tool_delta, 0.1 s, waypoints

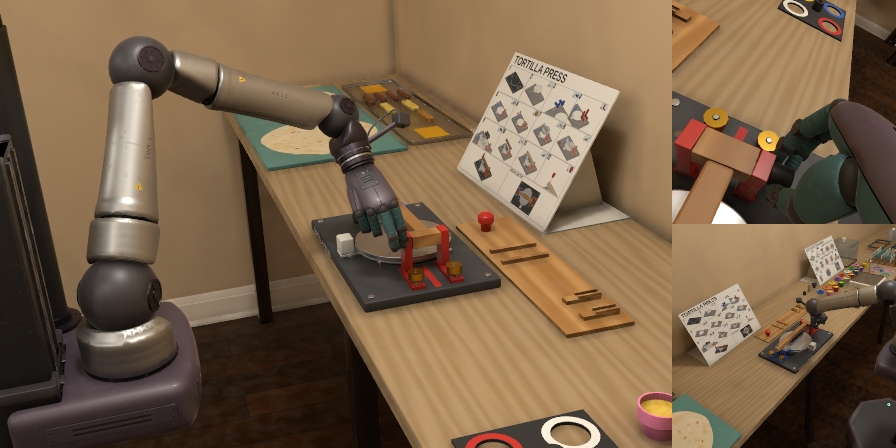R 63 594 1334, 24 97 5, 21 0 -98, 15, tips 13 33 124, 22 63 126, 5 64 125, -10 43 56, -22 42 51. Base. Camera 682, -3 39 92, 100 7 0

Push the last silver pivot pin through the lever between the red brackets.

R500498500500501500487t500501500i500500500m500500500r500500500l500500500 B501500500
